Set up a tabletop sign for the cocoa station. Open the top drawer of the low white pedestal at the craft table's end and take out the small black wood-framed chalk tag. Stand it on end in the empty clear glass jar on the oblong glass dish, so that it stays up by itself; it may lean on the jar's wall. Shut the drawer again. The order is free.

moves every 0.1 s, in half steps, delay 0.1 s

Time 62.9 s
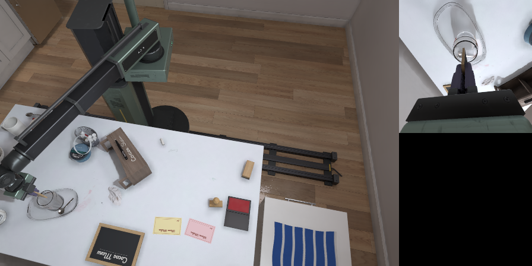C559 R314747328500600500521500598004e327698350

R500558500e500544500
R500558500e500542500
R500556500e500542500
R500556500e500542500
R500556500e500544500
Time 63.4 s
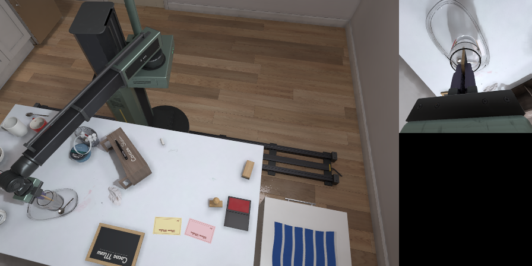C559 R314759328500600500521500598004e327710350

R500554500e500544500
R500544500e500542500
R500528500e500530500
hold
hold
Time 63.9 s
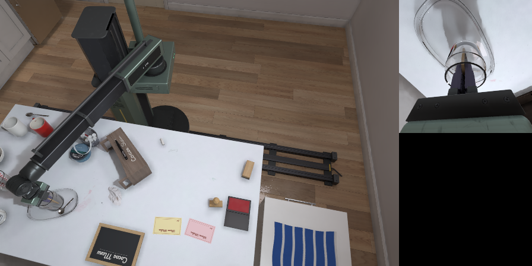C559 R314770328500600500521500598004e327722350

hold
R500502500
R500504500
R500506500
R500506500
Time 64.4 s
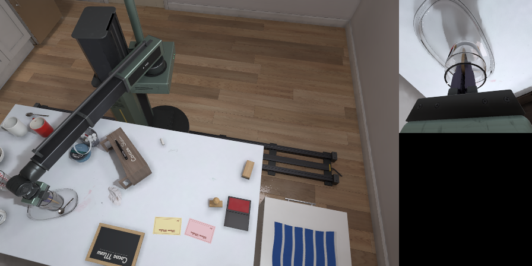C559 R314771328500600500521500598004e327722350

R500508500
R500508500
R500500500
hold
hold
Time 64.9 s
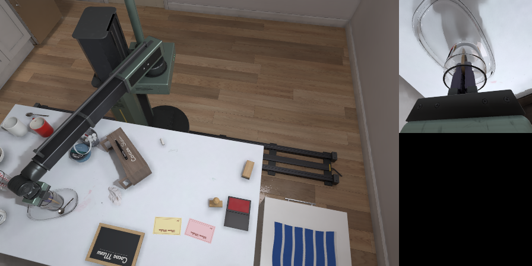C559 R314772328500600499521501598004e327723350

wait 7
R500500500500500500510
hold
hold
hold
R500500500
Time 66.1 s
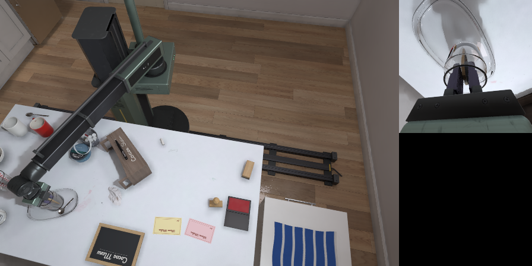C559 R314772328500600500521500598014e327723350

hold
hold
hold
hold
hold
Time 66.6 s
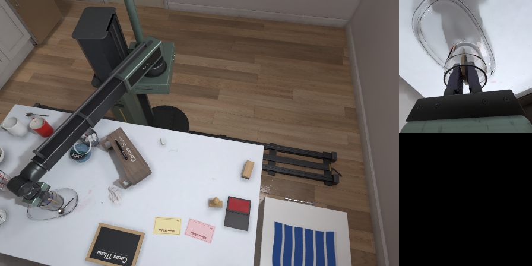C559 R314772328500600500521500598014e327723350

hold
hold
R497494500
R499482501e497482500
R500466500e500468500
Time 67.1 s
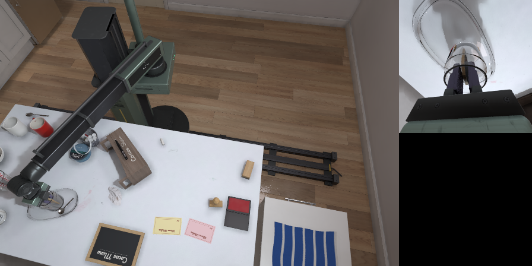C559 R314771328500600500521500598014e327723350

R501452499e500458500
R500444500e500456500
R500442500e500456500
R500444500e500456500
R500450500e500458500
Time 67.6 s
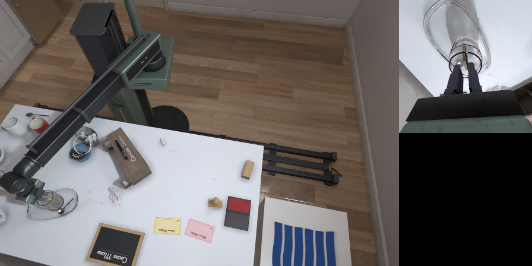C559 R314760328500600500521500598014e327711350

R500462500e500462500
hold
hold
hold
hold
